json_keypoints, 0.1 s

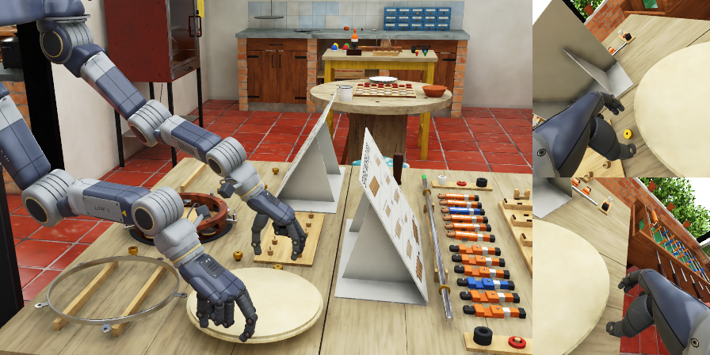R 616 -336 65, 0 0 -100, 97 -26 0, 67, tips 15 6 125, 24 87 125, 7 88 125, -10 40 66, -21 39 60. L 659 -38 68, -1 0 -100, -100 4 1, 66, tips 15 -6 124, 23 -88 126, 7 -88 125, -10 -40 66, -21 -39 60. Base. Camera 853 -1204 654, -17 93 -33, 98 18 -1
{"right": {"points": [616.5, -336.1, 184.8, 574.5, -325.0, 64.8, 658.4, -347.2, 64.7], "thumb": [15.0, 5.7, 124.6], "index": [23.6, 87.1, 125.5], "middle": [6.5, 87.8, 125.2], "ring": [-9.6, 40.5, 65.8], "little": [-21.2, 38.8, 59.6]}, "left": {"points": [660.0, -37.8, 187.8, 616.1, -36.2, 68.0, 702.5, -39.3, 67.5], "thumb": [15.0, -6.3, 124.1], "index": [23.5, -87.6, 125.5], "middle": [6.6, -87.7, 125.4], "ring": [-10.2, -40.0, 65.8], "little": [-21.0, -39.5, 59.6]}, "base": [0.0, 0.0, 0.000]}

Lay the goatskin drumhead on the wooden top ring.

{"right": {"points": [616.4, -335.9, 185.2, 574.2, -324.7, 65.2, 658.4, -347.0, 65.1], "thumb": [15.0, 5.8, 124.6], "index": [23.6, 87.2, 125.5], "middle": [6.5, 87.3, 125.4], "ring": [-9.6, 40.5, 65.2], "little": [-21.0, 38.8, 59.6]}, "left": {"points": [662.1, -37.7, 186.0, 618.9, -36.6, 65.9, 705.4, -39.7, 66.0], "thumb": [15.2, -6.6, 124.0], "index": [23.5, -87.8, 125.5], "middle": [6.5, -87.2, 125.4], "ring": [-10.2, -40.0, 65.7], "little": [-20.6, -39.5, 59.8]}, "base": [0.0, 0.1, 0.000]}
